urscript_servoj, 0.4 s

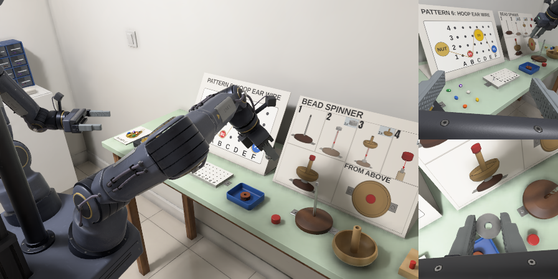R joints 97 33 97 105 -81 63 -121, 438 -499 174, 42 -36 -83, -66 -75 -1, 31. L joints 8 12 -15 138 88 70 23, 379 110 202, 50 -86 -7, -87 -50 2, 110. Torso joints 458. Camera -410 -814 696, 75 46 -46, 49 -87 -7
servoj([1.6987, 0.5717, 1.6915, 1.8345, -1.4162, 1.1057, -2.1154]) # right
rq_move(184) # right
servoj([0.1445, 0.2051, -0.2703, 2.4147, 1.5351, 1.2215, 0.4042]) # left
rq_move(0) # left
set_torso([0.458])

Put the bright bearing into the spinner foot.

servoj([1.7880, 0.6446, 1.6382, 1.6236, -1.4267, 1.1070, -2.2762]) # right
rq_move(255) # right
servoj([0.1448, 0.2063, -0.2704, 2.4154, 1.5362, 1.2215, 0.4023]) # left
